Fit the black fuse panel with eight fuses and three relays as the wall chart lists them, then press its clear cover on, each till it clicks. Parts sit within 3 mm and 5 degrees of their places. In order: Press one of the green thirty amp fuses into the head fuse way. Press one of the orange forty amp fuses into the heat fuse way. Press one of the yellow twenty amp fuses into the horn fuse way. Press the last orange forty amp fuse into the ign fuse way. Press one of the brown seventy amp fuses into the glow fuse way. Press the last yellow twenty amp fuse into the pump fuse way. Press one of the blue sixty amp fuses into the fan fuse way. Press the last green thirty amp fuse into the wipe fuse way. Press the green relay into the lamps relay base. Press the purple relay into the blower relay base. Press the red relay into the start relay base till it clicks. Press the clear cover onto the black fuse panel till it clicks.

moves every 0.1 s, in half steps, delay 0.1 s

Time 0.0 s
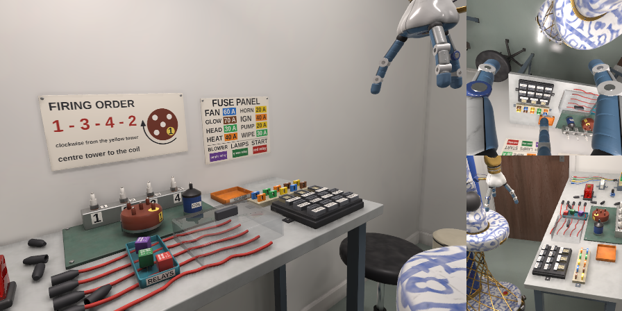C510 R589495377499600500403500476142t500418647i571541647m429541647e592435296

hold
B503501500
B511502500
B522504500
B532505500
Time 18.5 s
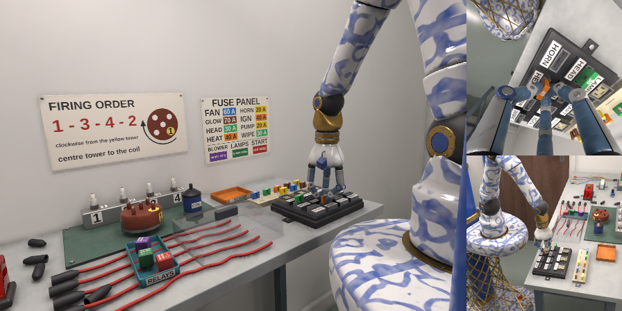C510 R557563420497600505444495583003t500489645i505507645m494507645e579439369

Rt500499499i501500499m499500499
R500500500t500499499i502501500m499501500
R500482500t500494500i509504501m494502501
R498460502t500491502i509503502m493502502
R493446516t500491502i509502502m492502502
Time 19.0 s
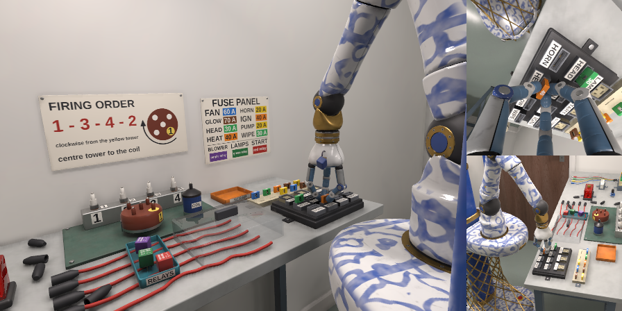C510 R557561420497600505444494583013t500484645i510509645m490509645e580437366

R483448537498502498500t500496501
R467466568t500501501i503500501
R455484591496500498500m498500500
R448496602
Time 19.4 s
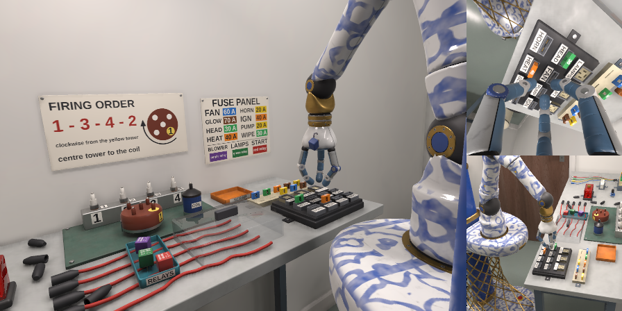C510 R552552430498600504445496583024t500479646i517510647m484510647e578440372

R448500606498500500500
R448504604498500498500
R450512601
R460530577500500500500
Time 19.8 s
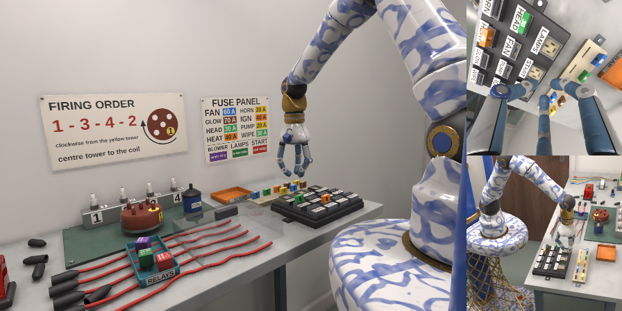C510 R541552452500600500445500583024t500480647i517510647m483510646e572451391

R474548552500500500500
R488554525
R495552508
R500542500
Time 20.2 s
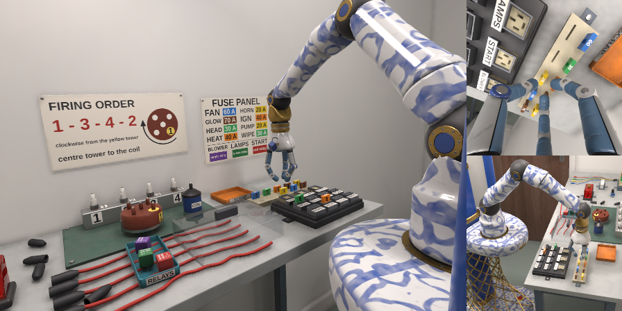C510 R537562462500600499445501583024t500480647i517510647m483510646e569459399

R500532498
R500520498
R500510500
R500504500
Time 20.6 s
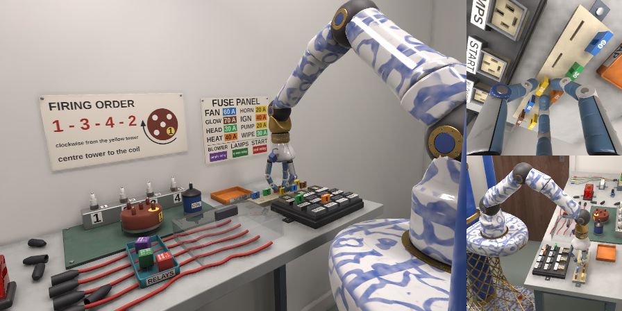C510 R537568462500600500445500583024t500480647i517510647m483510646e568461401

hold
hold
hold
Rt500506500i496497500m504498500
hold
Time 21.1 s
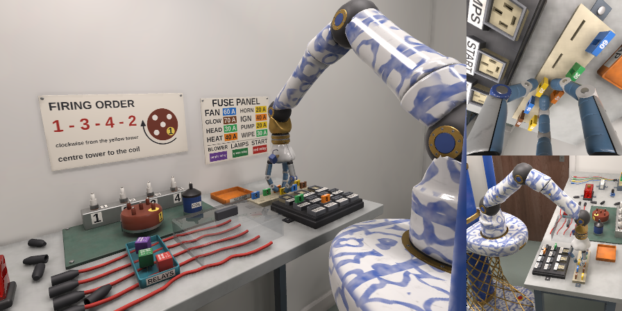C510 R537568462500600500445500583022t500481647i517510647m483510646e568461401

Rt500506500i495497500m504498500
Rt500506500i495497500m504498500
Rt500501499i499500499m504497500
Rt500500499i500500499m504497500
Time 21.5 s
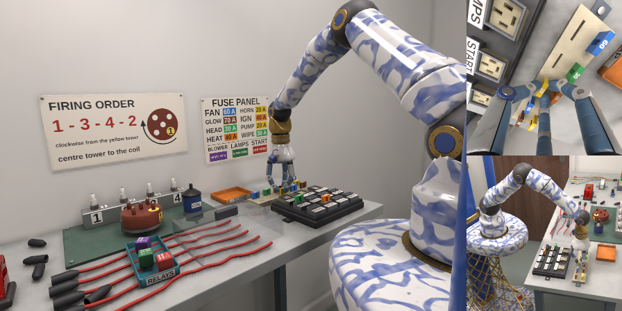C510 R537568462500600500445500583014t500486648i513508648m487509647e568461401

Rm505496499
Rt500509496i491494495m509494495
Rt500525486i472483480m526485480
Rt500537473i461476461m537478460
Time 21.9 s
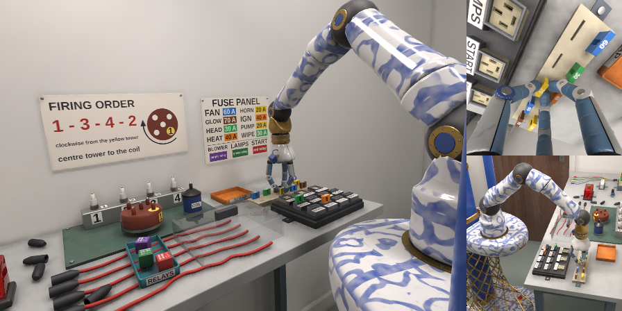C510 R537568462500600500445500583004t500488646i507506644m494506645e568461401

R500488500t500537469i463476457m537476455
R500466500t500536471e511488491
R502444496
R505426488500502500500t500534472m535476457
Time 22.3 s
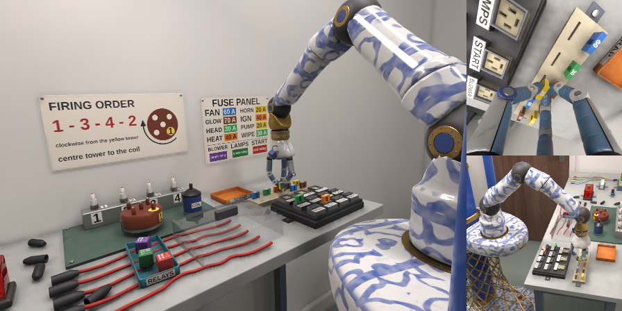C510 R537561461500600500445500583000t500491645i505506643m496506643e570458399

R507430466502502500500
R513450435502502500500
R521472409502502500500
R524488400
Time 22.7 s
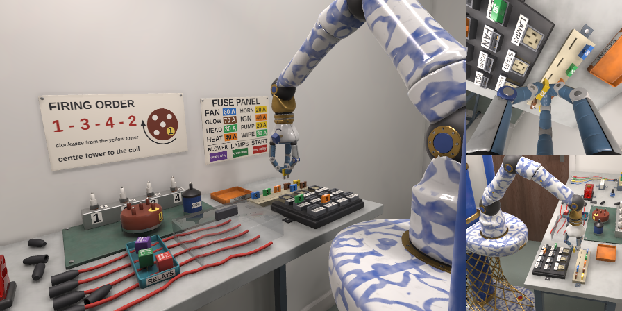C510 R539550449500600502446498584000t500490645i505506643m496506643e573447385

R522498395500502500500
R522500393500504500500
R522502393
R524504398500502500500
